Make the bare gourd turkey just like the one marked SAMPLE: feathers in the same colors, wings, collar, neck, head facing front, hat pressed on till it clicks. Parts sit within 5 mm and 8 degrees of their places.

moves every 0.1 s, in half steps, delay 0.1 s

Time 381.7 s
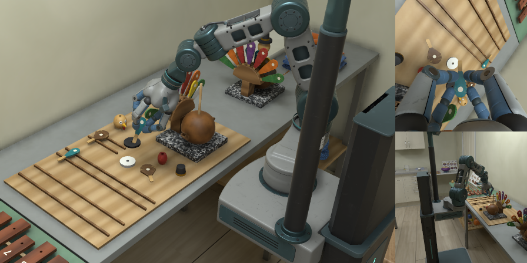C535 R477739608451587505433458561029t500480656i520500659m500528657r469500657e574648599

R548428557548470497500e570484481
R546430556547472495500
R543434554547472495500
R539440554547474494500
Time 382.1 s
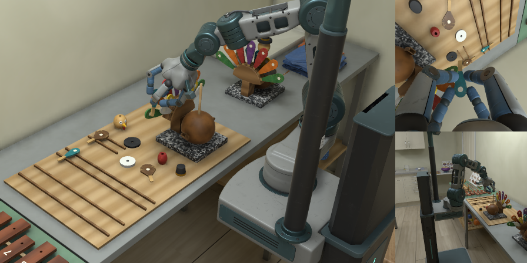C535 R487724621448582523422443527029t500480656i520500659m500528657r469500657e589645596

R538450552548474491500
R537462548549476488500
R534484547548476487500
R531510544548478487500
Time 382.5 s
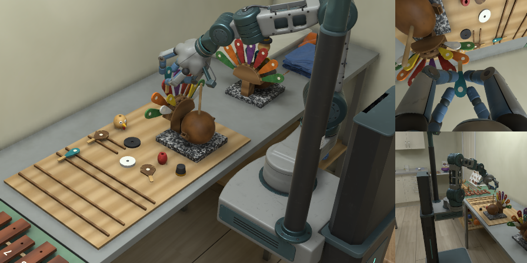C535 R495714632447574540417445491029t500480656i520500659m500528657r469500657e597644595

R527548539544482486500
R524576530536484487500
R516576520524490491500
R510556511511496496500
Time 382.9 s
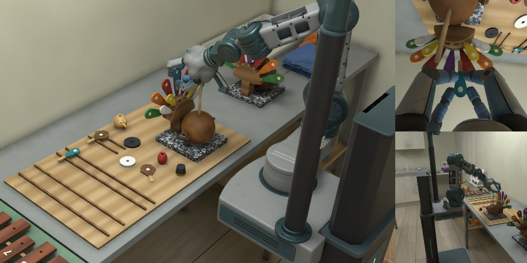C535 R500725640447565554415459466029t500480656i520500659m500528657r469500657e592644595

R503532501t500496499i503500500
R500512500
Rt500495500
Rt500493501i503500500
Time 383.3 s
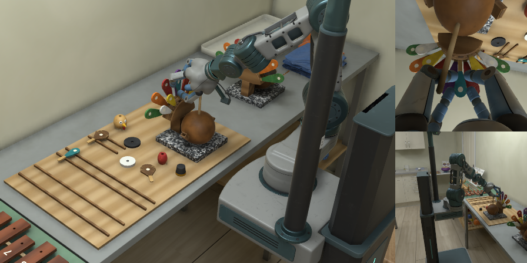C535 R501731641447564555415461464032t500477655i522500659m500528657r469500657e589645595

Rt500492502
Rt500492502i503500500
R499502498
R499506498499502503500
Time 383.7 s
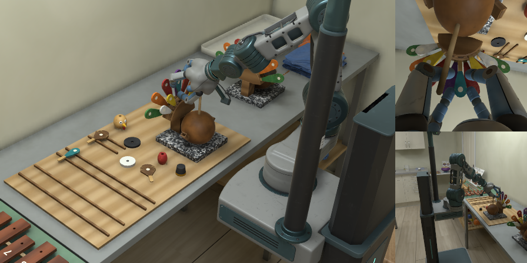C535 R501731641447564555415461464041t500468657i525500659m500528657r469500657e589645595

R499508498499502504500
R500508500
R503508501
R501506502
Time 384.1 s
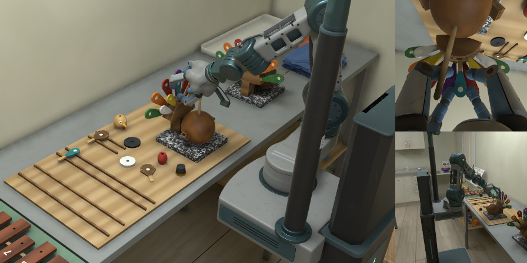C535 R501732641446563555416459465043t500467657i526500659m500528657r469500657e588645595

R501508502
R501510502
R503510501
R503508501
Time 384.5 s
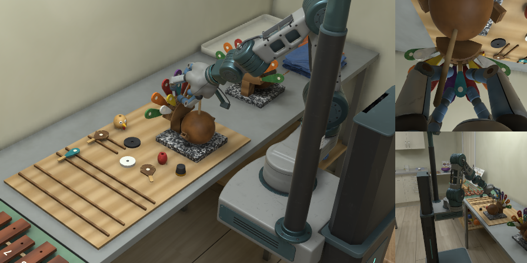C535 R502734641446564555416459465043t500467657i526500659m500528657r469500657e587645595

R503508501
R501510502
R501512502
R501510502
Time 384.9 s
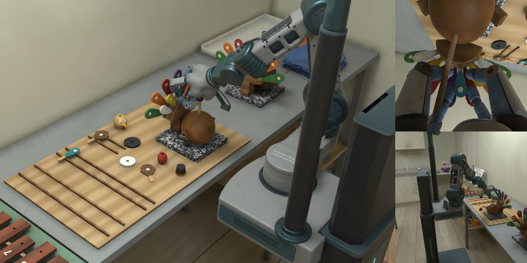C535 R502736642446563555416459465043t500467657i526500659m500528657r469500657e585645595

R501510502
R503510501
R500508500
R500504500
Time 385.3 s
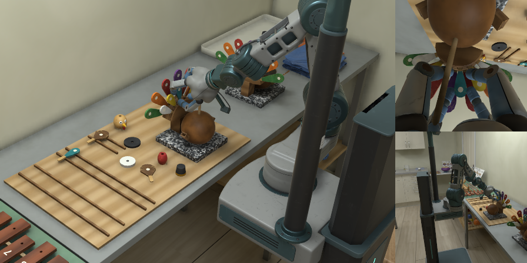C535 R502738642446563555416459465043t500467657i526500659m500529657r469500657e584646595

hold
hold
R500500500498500501500t500497500i501500500m500499500r502500500
Rt500501500i499500500m500499500r499500500
Rt500498500i502500500m500502500r498500500
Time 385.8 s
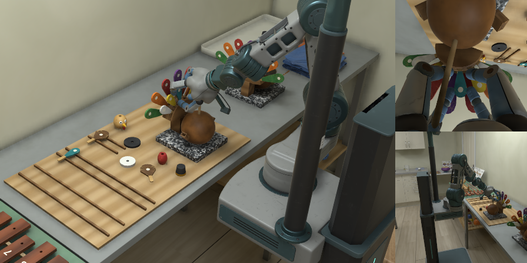C535 R502738642446564555416458465044t500465657i526500659m500529657r469500657e584646595

Rt500501500i502500500m500502500r498500500
R499494498i503500500
R499484496m500502500
R496464495i502500500m500502500r501500500
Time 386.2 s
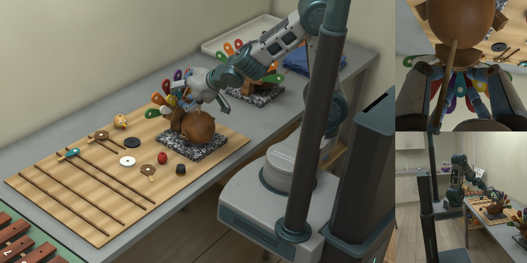C535 R502737642446564555416458465045t500466657i528500659m500530657r467500657e585645595

R492444496i507500499m500503500r501500500
R487420505i506500499r499500500
R482404521r499500500
R475408548
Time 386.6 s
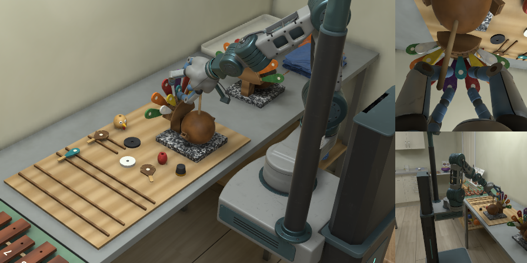C535 R500724642446564555416459465048t500466657i534500658m500533657r467500657e594644596

R463426569500502500500
R448450579488510502500
R436472575474520505500
R430494558464530507500
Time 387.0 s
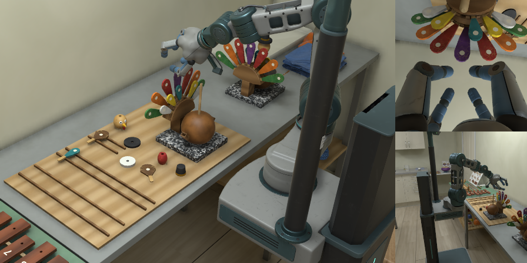C535 R493711654447566554415457469048t500466657i535500658m500533657r466500657e590644598

R426512536458536509500
R419524512458538507500
R418532496460540506500
R414540480461542504500
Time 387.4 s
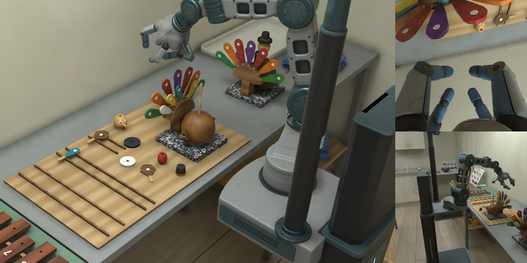C535 R477712662456578544414449504048t500466657i535500658m500533657r466500657e570647606

R414546468463544503500
R413550455466544500500
R414550446468544499500e393540505
R417552441470542498500e396546502
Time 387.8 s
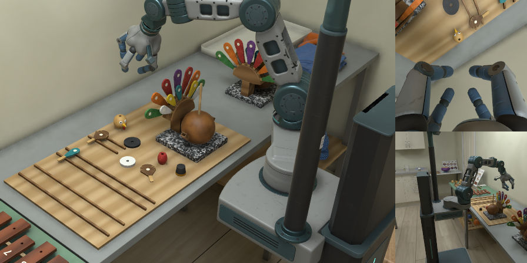C535 R457723654470590531424457549048t500466657i535500658m500533657r466500657e541655610

R422554439471540498500e399544498
R425554436475540496500e407546491
R426556431477538496500
R430558430478538493500
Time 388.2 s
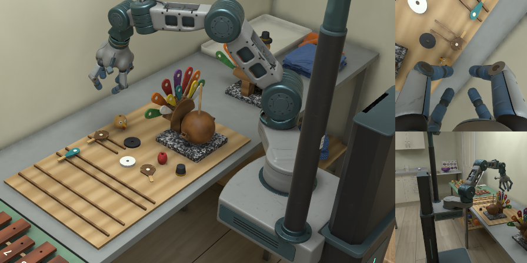C535 R441735640481596520443472577048t500466657i535500658m500533657r466500657e520665609

R432560431480538492500
R436564430480538492500
R441568432482538492500
R448576440482540492500
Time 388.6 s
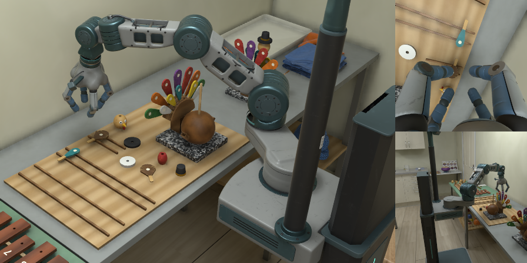C535 R427748624491599510466488593048t500466657i535500658m500533657r466500657e501678605

R456582448483538489500
R474574469488528491500e458562501
R490556489493514498500e480542509
R500528500496506501500
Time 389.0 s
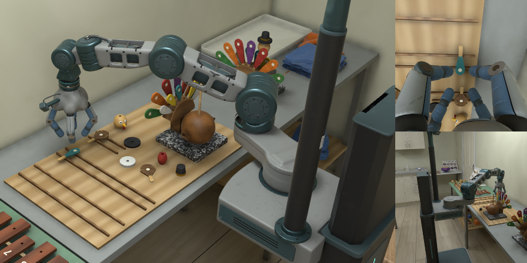C535 R420764615501600501489499599048t500466657i535500658m500533657r466500657e491690604

R501508504
hold
hold
hold
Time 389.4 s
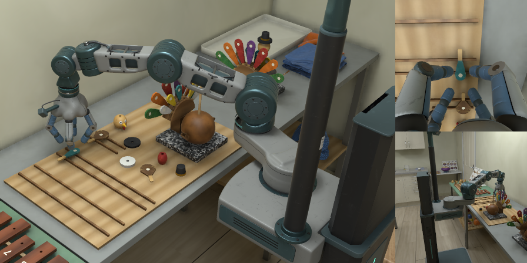C535 R420767615500600500490500600048t500466657i535500658m500533657r466500657e491691604

hold
R502516499t500504500i494500499m500496500r504500500
R502532499500498500500i494500499
R502536499t500504500i495500500r504500500
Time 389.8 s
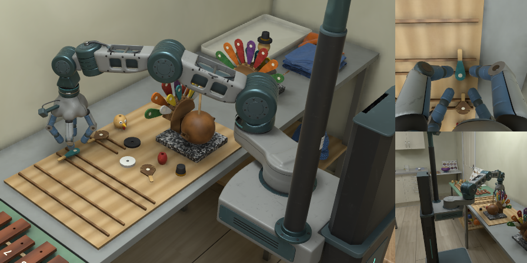C535 R420769615500600500490500599045t500468657i533500657m500532657r468500657e491692605

R500530500500498500500t500504500i496500500m500496500r504500500
R502524499t500504500i496500500r504500500
R502518499t500504500i495500500m500496500r504500500
R500508500t500504500i496500500m500496500r504500500
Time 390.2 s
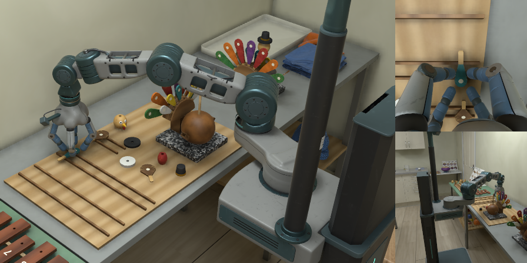C535 R421775615500600500489500599037t500472657i528500657m500528657r472500657e490694605

Rt500504500i496500500r504500500
Rt500504500i496500500m500496500r504500500
Rt500505500i496500500m500496500r504500500
Rt500505500i496500500r504500500
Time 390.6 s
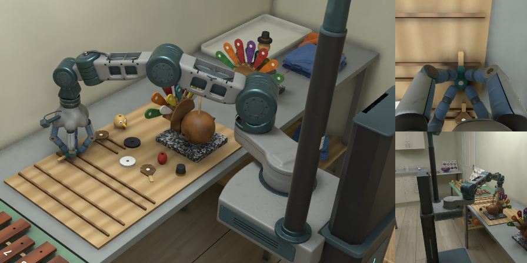C535 R420776615500600500489500599027t500478657i523500657m500524657r477500657e490694605

Rt500505500i495500500m500496500r505500500
Rt500499500i495500500m500501500r499500500
Ri495500500
Ri495500500r498500500
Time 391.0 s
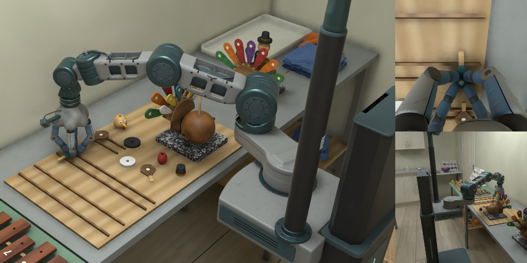C535 R420775615500600500489500599022t500481657i519500658m500521657r479500658e490694605

Ri494500500
Ri494500500
Ri494500499
Rt500501500i497500499m500499500r502500500
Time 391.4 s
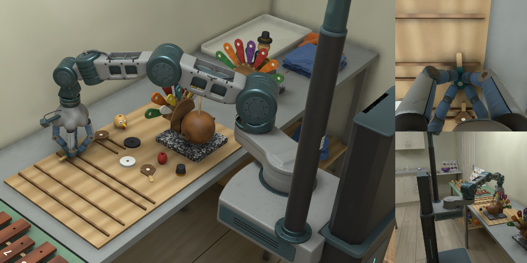C535 R420775615499600500489500599026t500479658i514500658m500523657r477500658e490694605

Rt500506498i491500495m500492497r509500497
Rt500510495i485500491m500486494r515500493
Rt500513494i481500489m500483492r518500491
Rm500487493
Rt500512494
